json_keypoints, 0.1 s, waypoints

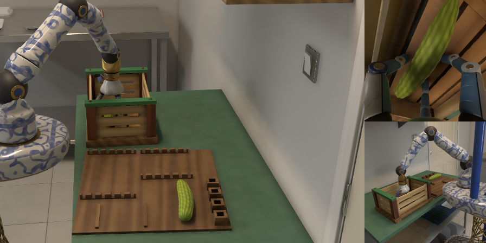R 390 354 46, 0 0 -100, 100 -1 0, 73, tips 0 -45 147, 39 23 147, -38 22 146. Base. Camera 333 -1626 956, 15 89 -43, 99 -16 2
{"arm": {"points": [390.3, 353.1, 166.2, 343.6, 354.2, 46.2, 436.8, 353.3, 46.1], "thumb": [0.0, -44.8, 147.1], "index": [38.6, 22.5, 146.6], "middle": [-38.3, 22.2, 146.1]}, "base": [0.0, 0.0, 0.000]}

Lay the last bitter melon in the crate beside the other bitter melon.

{"arm": {"points": [392.6, 354.4, 174.4, 344.9, 354.0, 54.8, 438.2, 353.0, 54.0], "thumb": [0.0, -44.6, 147.1], "index": [38.0, 22.1, 146.3], "middle": [-38.6, 22.8, 145.9]}, "base": [0.0, -0.2, 0.000]}
